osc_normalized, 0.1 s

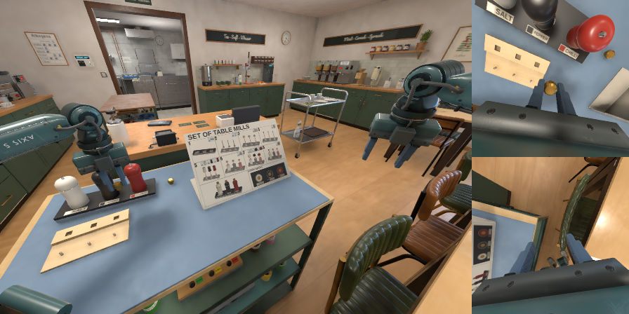R 578 -303 1079, 16 -6 -98, -37 -93 0, 62. L 403 453 994, 0 -2 -100, 78 -63 1, 24. Base. Camera 117 19 1311, 84 18 -51, 21 -98 0

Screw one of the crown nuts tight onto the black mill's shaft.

[0.000, 0.000, 0.000, 0.000, 0.000, 0.000, -0.14, 0.042, 0.134, 0.061, 0.000, 0.000, 0.000, 0.99, 0.000, 0.000, 0.000]
